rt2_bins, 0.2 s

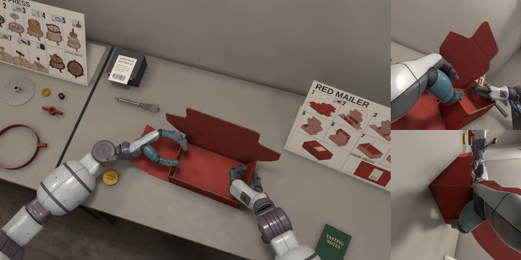R 734 -128 847, 79 -1 -61, 3 100 2, 22, tips 21 40 152, 29 83 154, 6 81 154. L 707 122 888, -9 -96 -27, -97 15 -20, 38, tips 27 -32 153, 30 -89 154, 8 -92 155. Base. Camera 325 -127 2194, 35 16 -92, 35 -94 -3

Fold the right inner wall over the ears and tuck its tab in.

0 128 127 128 128 128 128 245 129 130 127 128 127 127 128 127 127 128 128 128 128 128 128 168 128 128 128 128 128 128 128 128 128 128 128 128
